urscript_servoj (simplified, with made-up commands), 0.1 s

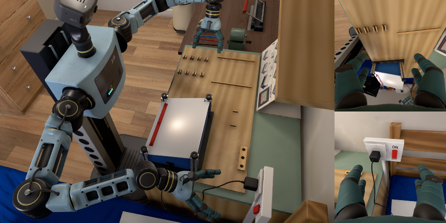R joints 67 86 -70 119 -133 35 -43, 582 -338 999, 87 13 -47, 15 -99 0, 112, tips 19 -66 131, 19 66 131, -19 66 131, -19 -66 131. L joints 85 73 -68 96 -69 101 21, 444 325 1013, -4 -36 -93, 99 -13 0, 99, tips 19 58 131, 19 -58 131, -19 -58 131, -19 58 131. Torso joints 637. Base. Camera 588 -627 1793, -23 56 -79, 96 27 -9
right: servoj([1.1658, 1.4999, -1.2266, 2.0778, -2.3259, 0.6041, -0.7534])
right: rq_move(0)
right: set_thumb([0.019, -0.066, 0.131])
right: set_index([0.019, 0.066, 0.131])
right: set_middle([-0.019, 0.066, 0.131])
right: set_ring([-0.019, -0.066, 0.131])
left: servoj([1.4875, 1.2800, -1.1832, 1.6836, -1.1983, 1.7593, 0.3591])
left: rq_move(28)
left: set_thumb([0.019, 0.058, 0.131])
left: set_index([0.019, -0.058, 0.131])
left: set_middle([-0.019, -0.058, 0.131])
left: set_ring([-0.019, 0.058, 0.131])
set_torso([0.637])
set_base([0.000, 0.000, 0.0000])

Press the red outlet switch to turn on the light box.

halt
